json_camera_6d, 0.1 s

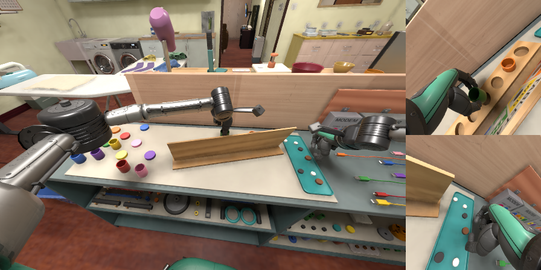R 420 68 513, 3 73 68, 37 -64 67, 15, tips 17 25 106, 17 68 108, 6 43 74, -10 40 66, -22 39 60. L 92 -13 565, 2 73 69, -21 67 -71, 31, tips 15 -23 124, 24 -69 125, 6 -70 125, -10 -42 56, -22 -41 51. Base. Head 12 34. Camera 464, -3 -73 -68
{"right": {"position": [0.420, 0.068, 0.513], "rotation": [-0.928, -0.231, 0.292, 0.371, -0.645, 0.668], "gripper": 0.015, "thumb": [0.017, 0.025, 0.106], "index": [0.017, 0.068, 0.108], "middle": [0.006, 0.043, 0.074], "ring": [-0.010, 0.040, 0.066], "little": [-0.022, 0.039, 0.060]}, "left": {"position": [0.092, -0.013, 0.565], "rotation": [0.977, 0.129, -0.171, -0.212, 0.673, -0.708], "gripper": 0.031, "thumb": [0.015, -0.023, 0.124], "index": [0.024, -0.069, 0.125], "middle": [0.006, -0.070, 0.125], "ring": [-0.010, -0.042, 0.056], "little": [-0.022, -0.041, 0.051]}, "base": [0.000, 0.000, 0.000], "head": [0.202, 0.586]}

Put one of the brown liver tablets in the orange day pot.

{"right": {"position": [0.420, 0.070, 0.515], "rotation": [-0.928, -0.231, 0.292, 0.371, -0.645, 0.668], "gripper": 0.015, "thumb": [0.017, 0.025, 0.106], "index": [0.017, 0.068, 0.108], "middle": [0.006, 0.044, 0.074], "ring": [-0.010, 0.040, 0.066], "little": [-0.021, 0.039, 0.060]}, "left": {"position": [0.093, -0.013, 0.565], "rotation": [0.977, 0.139, -0.162, -0.213, 0.675, -0.707], "gripper": 0.017, "thumb": [0.016, -0.035, 0.122], "index": [0.023, -0.062, 0.124], "middle": [0.006, -0.065, 0.124], "ring": [-0.010, -0.042, 0.056], "little": [-0.021, -0.040, 0.051]}, "base": [0.000, 0.000, 0.000], "head": [0.201, 0.585]}
